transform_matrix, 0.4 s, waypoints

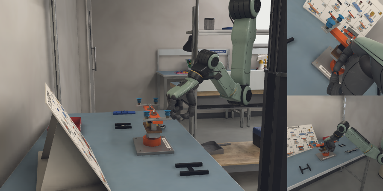R 375 309 112, 0 0 -100, 92 40 0, 2, tips 22 40 129, 25 68 130, 8 54 76, -13 52 67. Base. Camera 414 1386 389, 9 -98 -17, -100 -9 -1
matrix: -0.396 0.918 0.003 0.375 0.918 0.396 0.000 0.309 -0.001 0.003 -1.000 0.112; gripper: 0.002; thumb: 0.022 0.040 0.129; index: 0.025 0.068 0.130; middle: 0.008 0.054 0.076; ring: -0.013 0.052 0.067
base: 0.000 0.000 0.000

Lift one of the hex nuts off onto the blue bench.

matrix: -0.241 0.971 -0.001 0.341 0.971 0.241 0.000 0.323 0.000 -0.001 -1.000 0.037; gripper: 0.000; thumb: 0.024 0.049 0.124; index: 0.026 0.064 0.129
